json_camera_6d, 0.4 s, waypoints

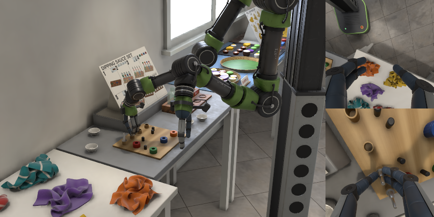R -150 110 2051, 8 94 34, 66 21 -72, 8, tips 0 -11 146, 12 13 147, -12 13 147. L 68 99 1405, 2 92 40, -17 40 -90, 59, tips 0 38 145, 12 -38 146, -12 -38 146. Base. Camera 968, -1 -92 -40
{"right": {"position": [-0.150, 0.110, 2.051], "rotation": [0.745, -0.278, 0.606, 0.662, 0.206, -0.720], "gripper": 0.008, "thumb": [0.000, -0.011, 0.146], "index": [0.012, 0.013, 0.147], "middle": [-0.012, 0.013, 0.147]}, "left": {"position": [0.068, 0.099, 1.405], "rotation": [0.986, 0.053, -0.160, -0.168, 0.396, -0.903], "gripper": 0.059, "thumb": [0.000, 0.038, 0.145], "index": [0.012, -0.038, 0.146], "middle": [-0.012, -0.038, 0.146]}, "base": [0.000, 0.000, 0.000]}

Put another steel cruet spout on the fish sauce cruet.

{"right": {"position": [-0.151, 0.092, 2.043], "rotation": [0.749, -0.273, 0.604, 0.658, 0.208, -0.723], "gripper": 0.001, "thumb": [0.000, -0.009, 0.144], "index": [0.012, 0.010, 0.145], "middle": [-0.012, 0.009, 0.146]}, "left": {"position": [0.068, 0.099, 1.406], "rotation": [0.986, 0.053, -0.160, -0.168, 0.395, -0.903], "gripper": 0.059, "thumb": [0.000, 0.039, 0.146], "index": [0.012, -0.038, 0.147], "middle": [-0.012, -0.038, 0.147]}, "base": [0.000, 0.000, 0.000]}
